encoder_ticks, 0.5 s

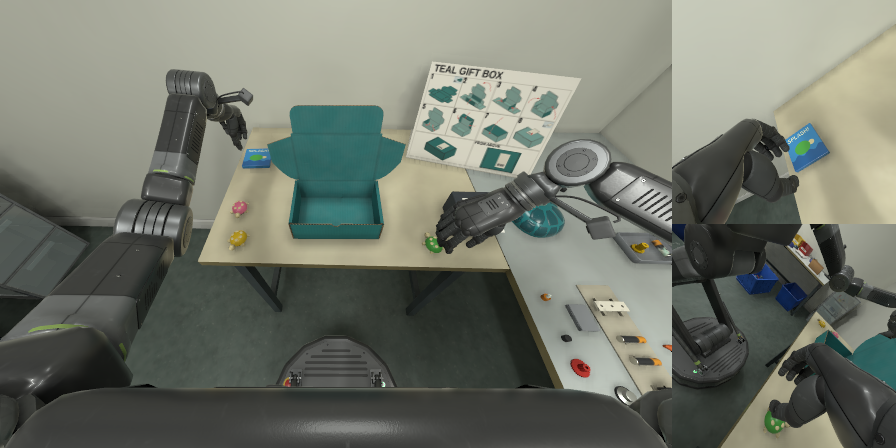R joints 67 76 -66 114 118 -75 -68, 336 -272 126, -1 1 -100, -17 98 1, 37, tips 15 20 124, 21 72 125, 4 73 125, -13 73 122, -27 75 109. L joints 65 18 -18 55 22 -77 7, 702 295 135, 0 0 -100, -100 -5 0, 37, tips 15 -21 125, 21 -73 125, 4 -73 125, -12 -73 121, -28 -76 109. Torso joints 277. Base. Head 0 52. Camera 93 -1 556, 57 0 -82, 0 -100 0
2805,2915,1292,3345,3392,1195,1274,37,15,20,124,21,72,125,4,73,125,-13,73,122,-27,75,109,2789,2249,1845,2677,2295,1172,2126,37,15,-21,125,21,-73,125,4,-73,125,-12,-73,121,-28,-76,109,277,0,0,2048,2049,2640

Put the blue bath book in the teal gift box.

2806,2908,1291,3336,3391,1191,1274,37,15,20,124,21,72,125,4,73,125,-13,74,122,-27,75,109,2794,2246,1844,2660,2295,1181,2121,37,15,-21,125,21,-73,125,4,-73,125,-12,-73,121,-28,-76,109,277,32,0,2048,2049,2640
